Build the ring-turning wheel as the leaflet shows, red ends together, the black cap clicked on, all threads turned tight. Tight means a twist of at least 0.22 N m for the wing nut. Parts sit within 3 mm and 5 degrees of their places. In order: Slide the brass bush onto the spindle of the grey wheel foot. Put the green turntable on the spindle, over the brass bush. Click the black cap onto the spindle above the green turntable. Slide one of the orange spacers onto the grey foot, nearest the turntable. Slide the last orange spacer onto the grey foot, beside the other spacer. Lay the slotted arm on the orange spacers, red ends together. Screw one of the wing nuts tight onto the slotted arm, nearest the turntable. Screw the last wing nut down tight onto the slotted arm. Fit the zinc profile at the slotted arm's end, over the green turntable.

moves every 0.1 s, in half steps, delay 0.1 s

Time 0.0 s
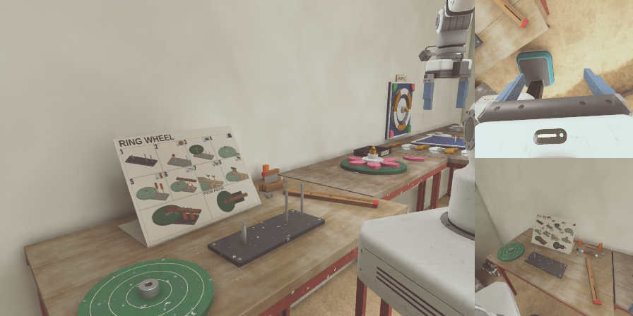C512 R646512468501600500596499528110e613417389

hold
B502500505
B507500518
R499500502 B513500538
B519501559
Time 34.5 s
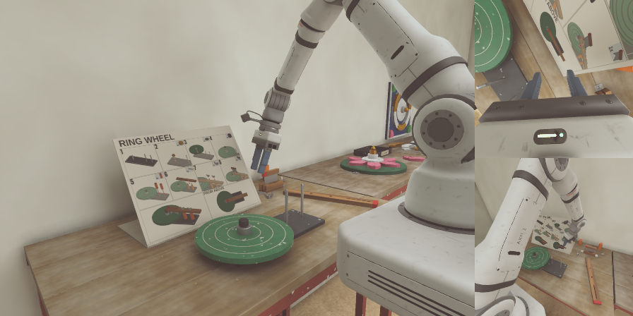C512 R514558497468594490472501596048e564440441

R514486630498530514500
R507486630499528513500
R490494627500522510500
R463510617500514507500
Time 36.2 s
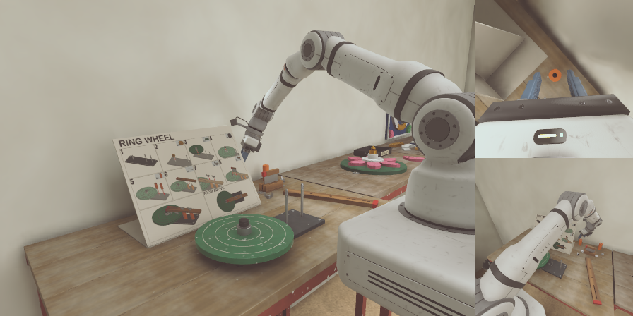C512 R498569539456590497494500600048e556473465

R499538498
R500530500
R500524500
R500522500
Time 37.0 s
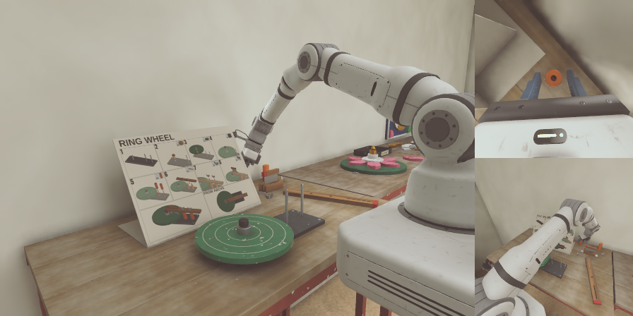C512 R498579539456590497494500600048e555478467

hold
R500498500500500500460
R500498500500500500460
R500500500500500500460
R502500499500500500464
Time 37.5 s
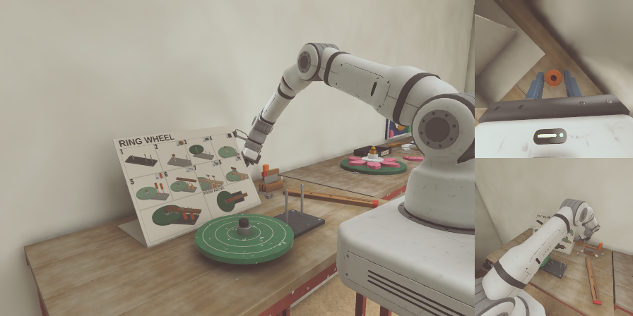C512 R498579539456590497494500600028e555478467

hold
hold
R500490500
R500472500
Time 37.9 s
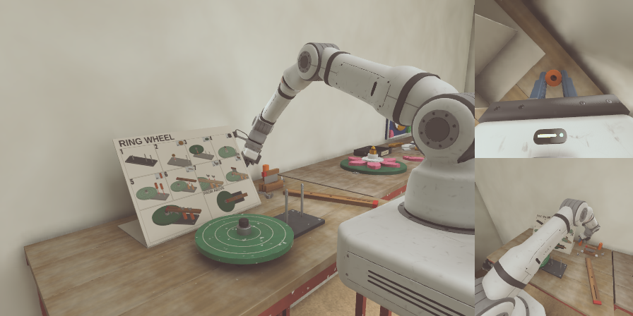C512 R498579538456590497494500600026e555478467

R511448492500496500500
R531426478500492500500
R555414463500486500500
R570410450500482500500
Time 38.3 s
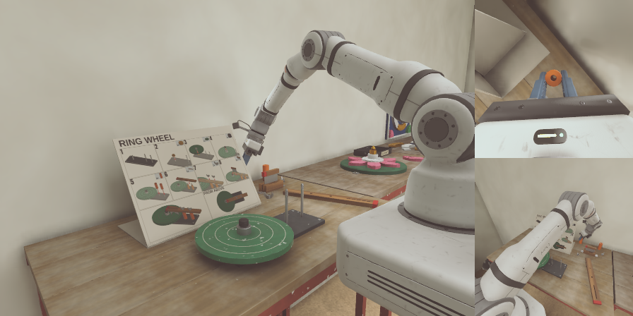C512 R503566535456590496489500599026e560466463

R579414439500478500500
R579418429499478498500
R572428415499476498500
R560440398499476498500
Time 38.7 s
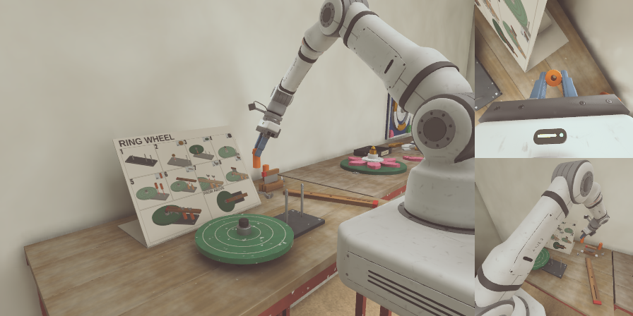C512 R519549521458590489475499597026e569448452

R548454385498476501500
R537466373498478501500
R527480368499478498500
R516490364499476498500
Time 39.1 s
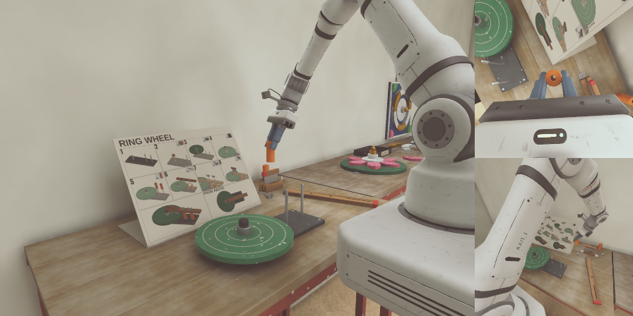C512 R527542497460590483460499592026e574433436

R510496363499476498500
R509500364497476500500
R509500364497476500500
R508500367500478500500
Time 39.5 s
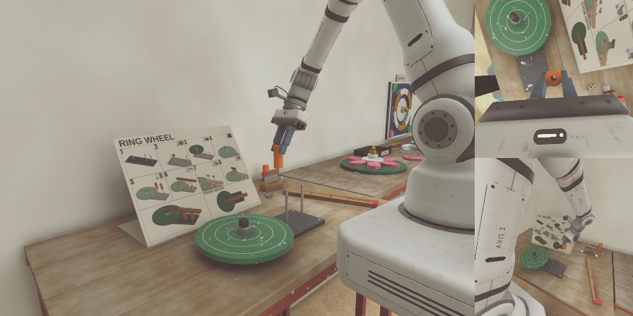C512 R529542469463590476446500584026e576424421

R507510385500478500500
R504528416500480500500
R504538453497486500500
R502536482
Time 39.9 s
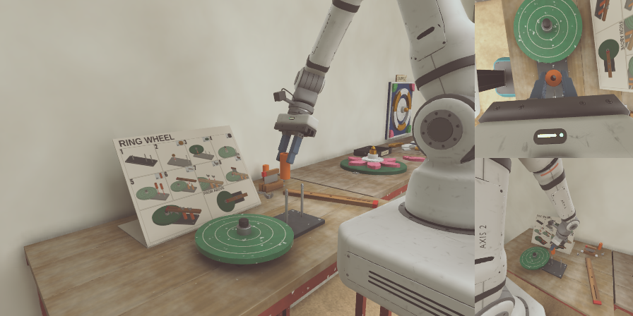C512 R529546451467590472435500576026e576422415

R501524494500498500500
R502512499
hold
hold
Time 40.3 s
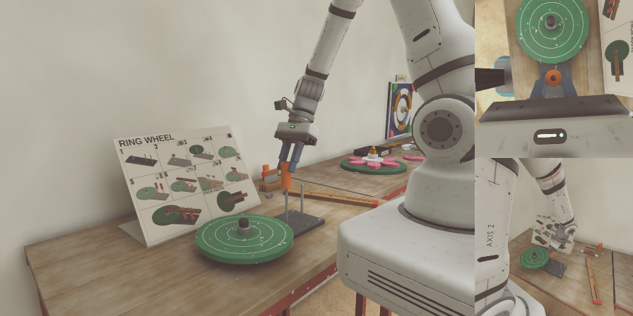C512 R530549451467590471435500576026e575423417

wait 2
R500502500
R500506500
R499510498
R500510500
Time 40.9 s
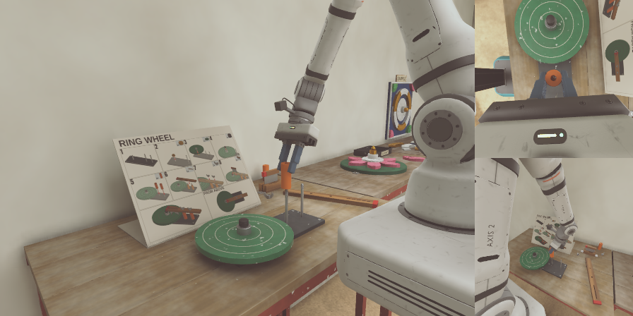C512 R530551451467590471435500576026e574423418

R502510499
R500510500
hold
hold
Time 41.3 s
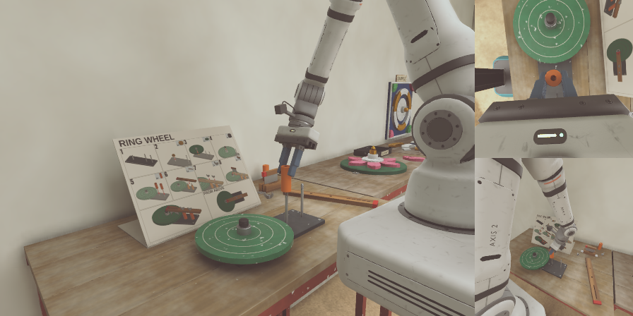C512 R530552451467590471435500576026e574424419

hold
R500512500
R500528500
R500550500
R500562500
